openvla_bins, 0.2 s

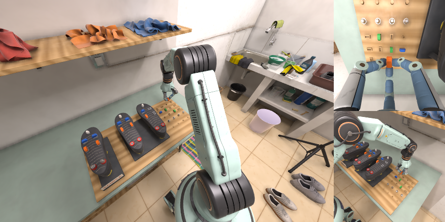R 4 -95 835, 0 67 74, -99 10 -9, 8, tips 0 -13 145, 10 6 144, -10 6 144. Base. Camera 714, 0 -67 -75

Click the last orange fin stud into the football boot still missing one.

109 138 92 127 129 128 0 128 128 128 128 128 128 128 128 128 128 128 128
